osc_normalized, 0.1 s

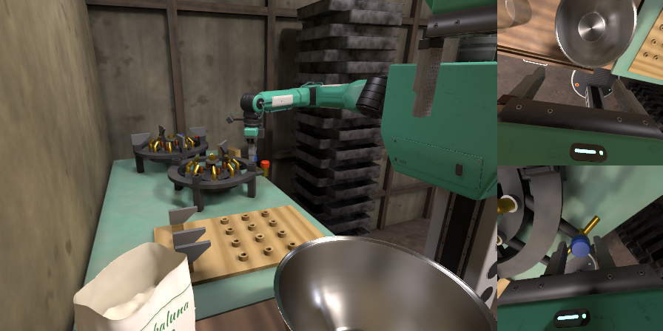R 388 -532 94, 0 0 -100, -55 -84 0, 43. L 507 276 378, 0 0 -100, 0 -100 0, 110. Base. Camera 828 445 420, -38 -87 -32, -92 40 0

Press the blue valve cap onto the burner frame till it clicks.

[0.000, 0.000, 0.000, 0.000, 0.000, 0.000, 0.11, 0.000, 0.002, 0.000, 0.000, 0.000, 0.000, -1.00, 0.000, 0.000, 0.000]
